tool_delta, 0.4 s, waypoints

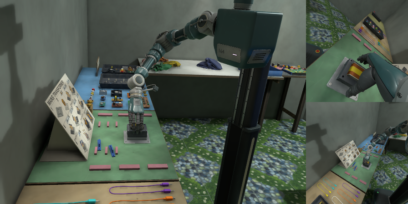R -33 580 1187, 0 100 0, 14 0 -99, 96, tips 15 -12 123, 21 106 124, 4 106 125, -13 107 122, -28 104 102. Base. Camera 644, 2 35 93, 100 -7 0

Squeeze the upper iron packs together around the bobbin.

R500498516t500500500i500499500m500500499r500500500l500500500 B500500500
